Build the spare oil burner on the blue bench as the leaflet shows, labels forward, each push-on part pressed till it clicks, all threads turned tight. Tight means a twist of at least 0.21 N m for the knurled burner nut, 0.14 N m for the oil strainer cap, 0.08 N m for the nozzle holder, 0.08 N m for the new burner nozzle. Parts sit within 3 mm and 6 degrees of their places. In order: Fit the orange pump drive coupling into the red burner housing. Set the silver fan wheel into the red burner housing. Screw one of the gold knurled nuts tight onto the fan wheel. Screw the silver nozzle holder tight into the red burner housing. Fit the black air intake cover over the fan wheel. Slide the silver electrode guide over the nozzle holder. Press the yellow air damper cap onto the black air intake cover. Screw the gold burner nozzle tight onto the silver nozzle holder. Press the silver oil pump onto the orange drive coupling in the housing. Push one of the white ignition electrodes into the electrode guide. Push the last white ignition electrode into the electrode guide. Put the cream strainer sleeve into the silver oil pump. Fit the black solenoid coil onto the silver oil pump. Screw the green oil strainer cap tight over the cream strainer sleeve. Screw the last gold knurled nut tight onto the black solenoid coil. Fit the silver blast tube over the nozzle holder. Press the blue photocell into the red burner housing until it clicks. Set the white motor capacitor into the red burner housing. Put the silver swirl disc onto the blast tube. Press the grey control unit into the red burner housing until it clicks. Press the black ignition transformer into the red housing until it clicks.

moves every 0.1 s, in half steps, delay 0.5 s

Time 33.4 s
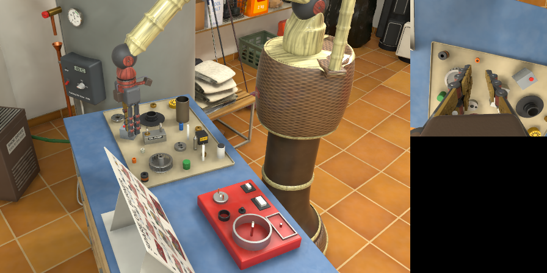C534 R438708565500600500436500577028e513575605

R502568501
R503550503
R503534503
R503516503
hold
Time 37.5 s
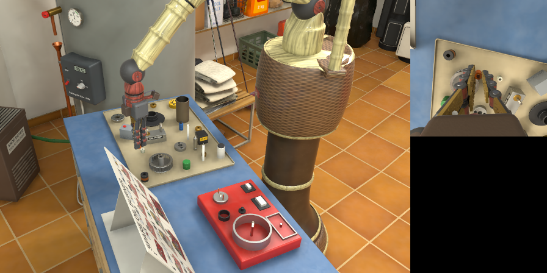C534 R447718558500600500436500577013e515580601

R597490435
R597490435
R596492434
R594492433
R595492436
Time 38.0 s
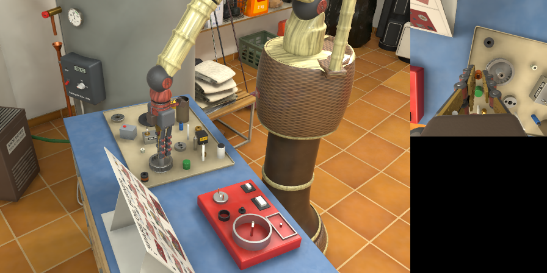C534 R470715541499600501436499577013e527571591

R595494436
R597494437
R596494434
R596494434
R596496434
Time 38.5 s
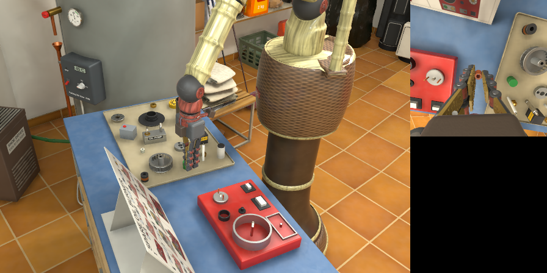C534 R495713523499600501436499577013e541568581

R596498434
R596498434
R596498434
R595498436
R595500436
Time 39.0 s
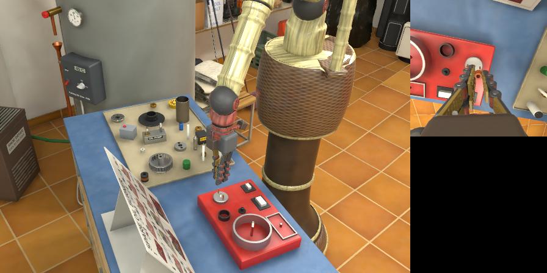C534 R519713506500600501436499577013e554567571

R593504435
R589508438
R577514448
R560518461
R535524480
